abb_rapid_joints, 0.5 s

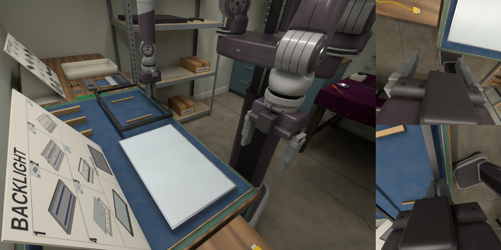R joints 49 60 14 105 -6 1 61, 283 -449 888, 0 0 -100, -97 26 0, 14. L joints -5 35 29 89 -2 27 -8, 464 156 1012, 0 2 -100, -26 -97 -2, 94. Torso joints 868. Base. Camera 841 211 1306, -66 -50 -57, -63 78 5
T_ROB_R: MoveAbsJ [49.3,59.8,13.9,105.0,-5.7,1.3,61.4], vmax, fine, tool0;
T_ROB_R: g_MoveTo 13.9;
T_ROB_L: MoveAbsJ [-4.9,34.9,28.8,89.2,-2.0,26.9,-8.4], vmax, fine, tool0;
T_ROB_L: g_MoveTo 94.0;
Set_torso [868.4];
Set_base [0.0,0.0,0.0];

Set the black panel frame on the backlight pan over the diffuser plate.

T_ROB_R: MoveAbsJ [29.3,53.6,20.2,113.0,3.7,-7.5,71.5], vmax, fine, tool0;
T_ROB_R: g_MoveTo 0.5;
T_ROB_L: MoveAbsJ [-4.9,34.9,28.9,89.2,-2.0,26.8,-8.3], vmax, fine, tool0;
Set_base [0.0,-0.1,0.0];
